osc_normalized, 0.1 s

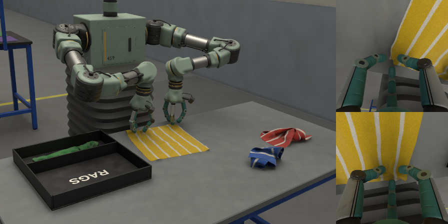R 313 -29 31, -7 -8 -99, -61 -79 11, 34, tips 0 -25 147, 22 12 147, -22 13 147. L 308 158 27, 0 0 -100, 70 -71 0, 29, tips 0 22 147, 19 -11 147, -19 -11 146. Base. Camera 1593 -843 655, -75 57 -34, 59 81 4

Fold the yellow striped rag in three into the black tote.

[0.006, -0.001, 0.018, 0.012, -0.013, -0.013, 0.52, 0.000, 0.000, 0.000, 0.000, 0.000, 0.000, 0.000, 0.000, 0.000, -0.001, 0.005, 0.017, 0.000, 0.000, 0.000, 0.60, 0.000, 0.000, 0.000, 0.000, 0.000, 0.000, 0.000, 0.000, 0.000, 0.000, 0.000, 0.000]
